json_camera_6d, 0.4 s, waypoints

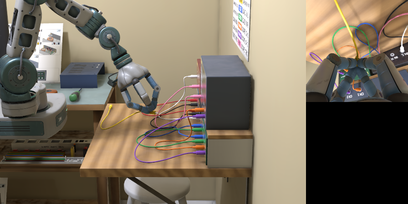R -8 18 1666, 51 86 4, 86 -51 5, 3, tips 0 -14 155, 14 0 154, 0 9 152, -9 0 153. Base. Camera 604, -2 -96 -29
{"arm": {"position": [-0.008, 0.018, 1.666], "rotation": [-0.066, -0.008, 0.998, 0.856, -0.514, 0.053], "gripper": 0.003, "thumb": [0.000, -0.014, 0.155], "index": [0.014, 0.000, 0.154], "middle": [0.000, 0.009, 0.152], "ring": [-0.009, 0.000, 0.153]}, "base": [0.000, 0.000, 0.000]}

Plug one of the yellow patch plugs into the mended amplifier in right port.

{"arm": {"position": [0.046, 0.018, 1.717], "rotation": [-0.359, -0.032, 0.933, 0.757, -0.595, 0.270], "gripper": 0.000, "thumb": [0.000, 0.006, 0.141], "index": [-0.017, 0.000, 0.131], "middle": [0.000, -0.018, 0.132], "ring": [0.018, 0.000, 0.132]}, "base": [0.000, 0.000, 0.000]}
